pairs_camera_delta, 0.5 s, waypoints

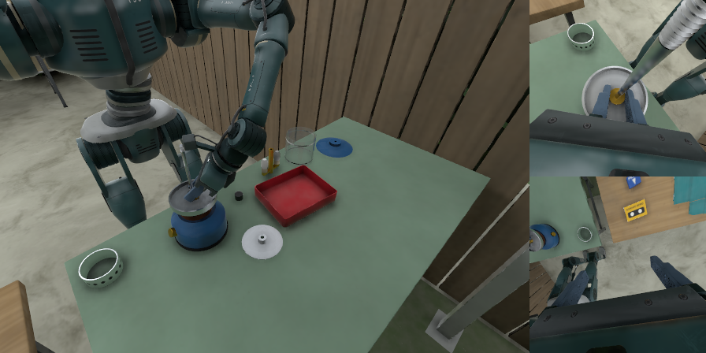R -552 -61 250, 0 76 65, -76 42 -50, 110. L -173 36 616, -67 54 52, 7 -64 76, 26. Base. Camera 570, 0 -76 -65

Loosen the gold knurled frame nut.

R: position x=+0 y=+1 z=+0 rotation rx=+0.1 ry=+0.0 rz=+0.0 | L: position x=+0 y=+1 z=-1 rotation rx=+0.0 ry=-11.4 rz=-9.5 grip=-7 | base forward=+0 left=+0 turn_left=+0.0
